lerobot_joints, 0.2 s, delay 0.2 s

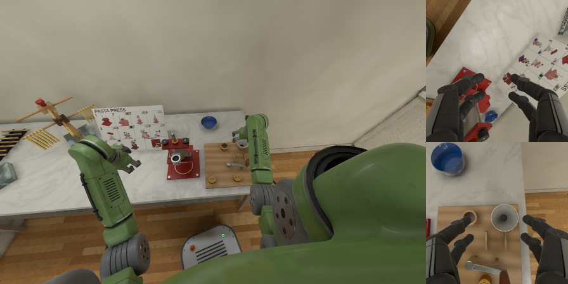R joints 23 -24 74 54 33 -97 113, 537 -373 159, 39 -9 -92, -27 -96 -2, 90, tips 19 -53 146, 18 53 146, -18 53 146, -18 -53 147. L joints 4 -25 69 85 135 129 -24, 525 219 273, 44 0 -90, 81 43 40, 45, tips 19 31 147, 18 -30 147, -18 -31 147, -18 30 147. Torso joints 796. Base. Camera 102 -25 834, 56 -20 -81, -34 -94 0
{"right_j1.pos": 22.9, "right_j2.pos": -24.2, "right_j3.pos": 74.4, "right_j4.pos": 54.2, "right_j5.pos": 33.3, "right_j6.pos": -97.0, "right_j7.pos": 112.6, "right_grip.pos": 71, "right_thumb_x.pos": 18.6, "right_thumb_y.pos": -52.8, "right_thumb_z.pos": 146.3, "right_index_x.pos": 18.4, "right_index_y.pos": 53.3, "right_index_z.pos": 146.3, "right_middle_x.pos": -18.4, "right_middle_y.pos": 52.7, "right_middle_z.pos": 146.4, "right_ring_x.pos": -18.4, "right_ring_y.pos": -52.9, "right_ring_z.pos": 146.7, "left_j1.pos": 3.9, "left_j2.pos": -24.6, "left_j3.pos": 69.0, "left_j4.pos": 84.6, "left_j5.pos": 135.4, "left_j6.pos": 129.2, "left_j7.pos": -24.4, "left_grip.pos": 36, "left_thumb_x.pos": 18.5, "left_thumb_y.pos": 30.8, "left_thumb_z.pos": 146.9, "left_index_x.pos": 18.4, "left_index_y.pos": -30.4, "left_index_z.pos": 146.9, "left_middle_x.pos": -18.4, "left_middle_y.pos": -30.6, "left_middle_z.pos": 146.8, "left_ring_x.pos": -18.4, "left_ring_y.pos": 30.3, "left_ring_z.pos": 146.7, "t1.pos": 796.2, "forward.pos": 0.0, "left.pos": 0.0, "turn_left.pos": 0.0}

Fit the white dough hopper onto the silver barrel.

{"right_j1.pos": 24.5, "right_j2.pos": -22.6, "right_j3.pos": 71.8, "right_j4.pos": 53.3, "right_j5.pos": 30.3, "right_j6.pos": -92.9, "right_j7.pos": 112.5, "right_grip.pos": 72, "right_thumb_x.pos": 18.6, "right_thumb_y.pos": -53.7, "right_thumb_z.pos": 146.3, "right_index_x.pos": 18.4, "right_index_y.pos": 54.2, "right_index_z.pos": 146.4, "right_middle_x.pos": -18.4, "right_middle_y.pos": 53.4, "right_middle_z.pos": 146.6, "right_ring_x.pos": -18.4, "right_ring_y.pos": -52.8, "right_ring_z.pos": 146.8, "left_j1.pos": 3.9, "left_j2.pos": -24.9, "left_j3.pos": 67.5, "left_j4.pos": 86.7, "left_j5.pos": 134.5, "left_j6.pos": 128.5, "left_j7.pos": -17.4, "left_grip.pos": 36, "left_thumb_x.pos": 18.4, "left_thumb_y.pos": 31.3, "left_thumb_z.pos": 146.8, "left_index_x.pos": 18.4, "left_index_y.pos": -30.8, "left_index_z.pos": 146.5, "left_middle_x.pos": -18.4, "left_middle_y.pos": -30.9, "left_middle_z.pos": 146.8, "left_ring_x.pos": -18.4, "left_ring_y.pos": 30.4, "left_ring_z.pos": 146.7, "t1.pos": 796.2, "forward.pos": 0.1, "left.pos": -0.1, "turn_left.pos": 0.0}
